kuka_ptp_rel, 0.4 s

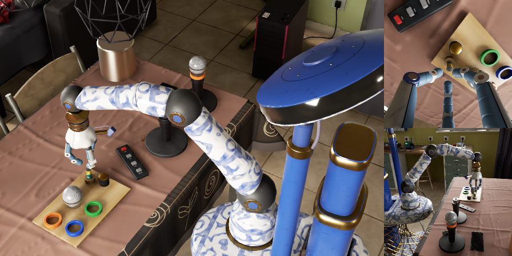R joints -8 32 -4 74 2 74 -86, 589 52 851, 0 -1 -100, 0 100 -1, 22, tips 0 -20 146, 16 9 145, -16 9 145. Torso joints 333. Base. Camera -189 1031 2109, 29 -67 -68, -92 -40 0

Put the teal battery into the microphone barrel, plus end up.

PTP_REL {A1 -0.23, A2 -0.37, A3 -0.24, A4 1.56, A5 0.25, A6 -1.63, A7 1.39}
GRIP(28.5)
